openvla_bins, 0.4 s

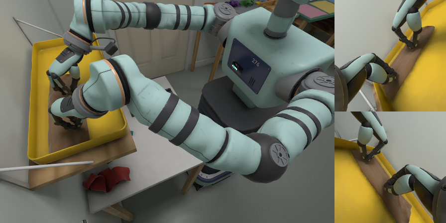R -258 -49 447, -13 73 67, -68 42 -60, 0, tips 11 35 104, 17 41 105, 4 41 104. L -217 27 395, -24 53 82, 97 10 22, 0, tips 11 -35 104, 18 -40 105, 3 -41 105. Base. Camera 709, 3 -59 -80

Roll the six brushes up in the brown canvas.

124 125 120 128 128 128 0 128 124 130 128 133 130 128 129 129 124 125 120 128 128 128 0 128 128 128 128 128 128 128 128 128 128 128 128
